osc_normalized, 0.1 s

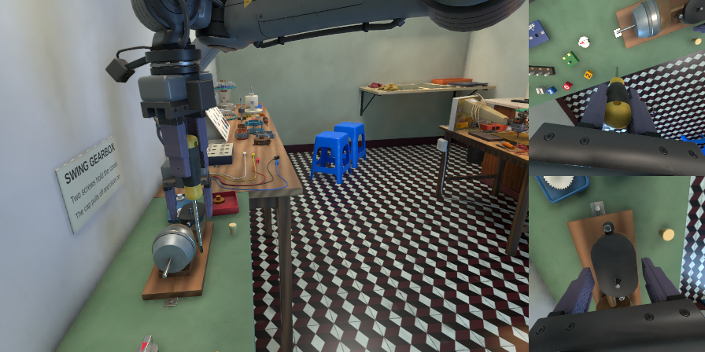R 297 40 82, 0 0 -100, -100 -7 0, 70. L 230 266 270, -1 0 -100, -46 -89 0, 30. Base. Camera 120 704 409, 1 -94 -35, -100 1 -4

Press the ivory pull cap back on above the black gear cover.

[-0.010, -0.003, 0.063, 0.000, 0.000, 0.000, -0.49, 0.000, 0.000, 0.000, 0.000, 0.000, 0.000, 0.99, 0.000, 0.000, 0.000]
